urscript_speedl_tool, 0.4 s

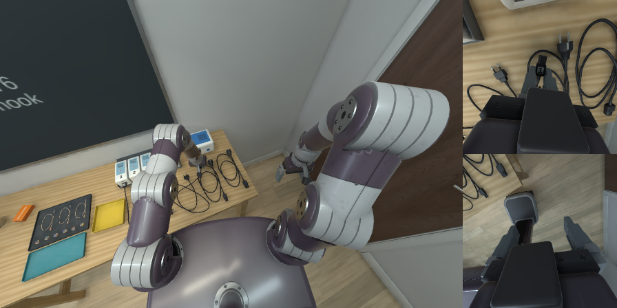R 245 591 310, 0 100 0, 99 0 13, 94. L -187 834 510, -1 97 26, 100 0 5, 19. Base. Camera 906, 0 81 59, 100 0 0

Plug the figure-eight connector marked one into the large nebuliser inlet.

speedl(in_tool([0.000, 0.000, 0.000, 0.00, 0.00, 0.00]), a=5) # right
rq_move(0) # right
speedl(in_tool([0.060, -0.018, 0.030, 0.19, -0.01, -0.67]), a=5) # left
rq_move(255) # left
set_base([0.000, 0.000, 0.000])
